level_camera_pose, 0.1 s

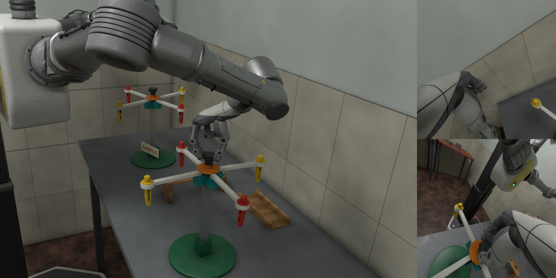R 19 394 839, 0 100 -1, -90 0 45, 25, tips 15 29 134, 25 68 135, 7 71 136, -11 45 61. L -163 273 1638, 0 100 0, -80 0 -60, 104, tips 9 10 133, 25 -112 135, 7 -113 135, -11 -113 131. Base. Camera 705, 2 39 92, 100 -5 0
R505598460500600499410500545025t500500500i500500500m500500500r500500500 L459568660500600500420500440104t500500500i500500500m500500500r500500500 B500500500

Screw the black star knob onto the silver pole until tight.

R505598460500600500442500581010t501524493i498489497m499485494r500501499
